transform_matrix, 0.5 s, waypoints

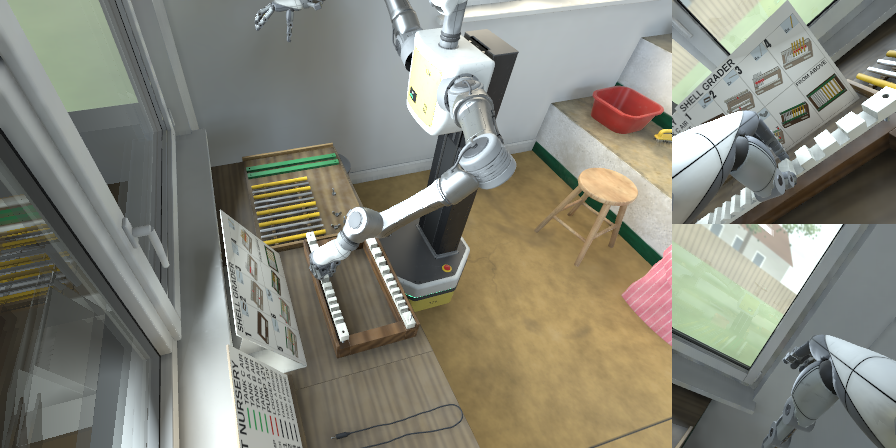R 589 -353 493, 43 0 -90, 89 -15 43, 104, tips 9 -10 133, 25 112 135, 7 113 135, -11 113 131. L 636 510 116, 2 4 -100, -100 0 -2, 8, tips 16 -33 134, 17 -67 135, 7 -48 68, -11 -47 60. Base. Camera 810 1207 1101, -20 -66 -73, -96 28 0
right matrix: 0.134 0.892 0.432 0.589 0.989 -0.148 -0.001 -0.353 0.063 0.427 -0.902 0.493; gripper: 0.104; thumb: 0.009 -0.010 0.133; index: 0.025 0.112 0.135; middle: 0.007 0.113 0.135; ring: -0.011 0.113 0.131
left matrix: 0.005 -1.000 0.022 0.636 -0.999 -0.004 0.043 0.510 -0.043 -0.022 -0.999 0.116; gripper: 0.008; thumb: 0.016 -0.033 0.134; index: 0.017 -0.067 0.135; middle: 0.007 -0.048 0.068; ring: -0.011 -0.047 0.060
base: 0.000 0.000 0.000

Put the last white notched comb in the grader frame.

right matrix: 0.134 0.892 0.431 0.589 0.989 -0.149 0.001 -0.353 0.065 0.426 -0.902 0.493
left matrix: 0.007 -1.000 0.028 0.637 -0.999 -0.006 0.039 0.510 -0.039 -0.029 -0.999 0.096; gripper: 0.000; thumb: 0.020 -0.074 0.115; index: 0.025 -0.028 0.114; middle: 0.007 -0.048 0.067
